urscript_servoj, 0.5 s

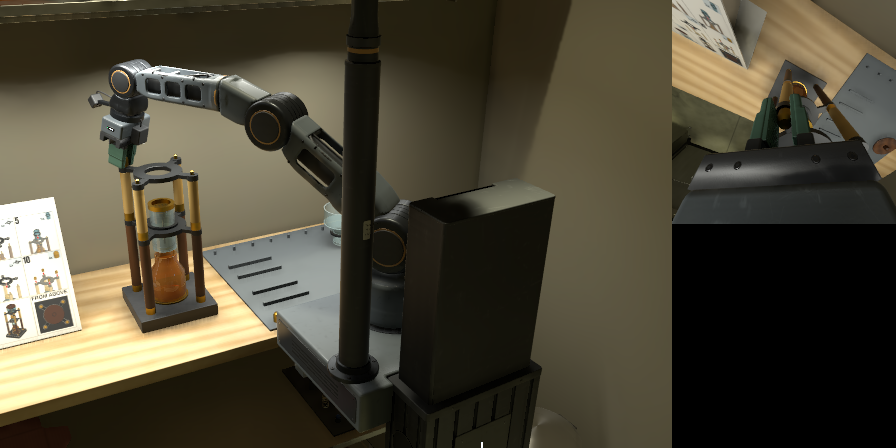R joints -35 46 42 0 76 0, 583 363 357, 22 16 -96, 57 -82 0, 17. Torso joints 588. Base. Camera -929 735 880, 78 -47 -41, -51 -86 2
servoj([-0.6050, 0.8111, 0.7336, 0.0034, 1.3215, -0.0034])
rq_move(208)
set_torso([0.588])
set_base([0.000, 0.000, 0.0000])

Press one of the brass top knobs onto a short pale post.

servoj([-0.6029, 0.8266, 0.7677, 0.0054, 1.2832, -0.0051])
rq_move(254)
set_torso([0.587])
set_base([0.000, 0.000, 0.0001])
